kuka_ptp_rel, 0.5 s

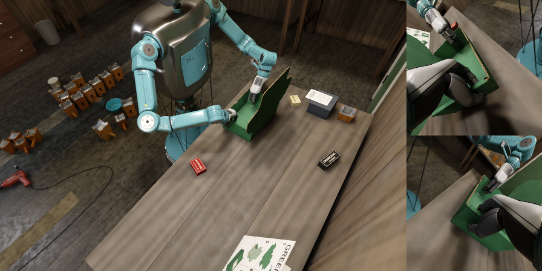R joints 44 42 -51 103 82 -64 -45, 428 -126 848, 1 7 -100, 8 99 7, 4, tips 16 39 123, 21 57 124, 4 59 123. L joints 39 24 -36 100 58 -91 -42, 440 117 850, -1 17 -98, -8 98 17, 29, tips 15 -27 123, 21 -69 125, 4 -72 125. Torso joints 311. Base. Camera 876 -799 1804, -43 45 -79, 79 60 -9

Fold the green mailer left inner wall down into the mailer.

R: GRIP(0.0)
L: PTP_REL {A1 -0.40, A2 0.53, A3 0.21, A4 -0.25, A5 0.22, A6 0.45, A7 -0.73}
L: GRIP(6.0)
L: SET_thumb({thumb_x 0.2, thumb_y -8.0, thumb_z -1.9})
L: SET_index({index_x 0.1, index_y 6.3, index_z -1.0})
L: SET_middle({middle_x 0.0, middle_y 5.6, middle_z -0.7})
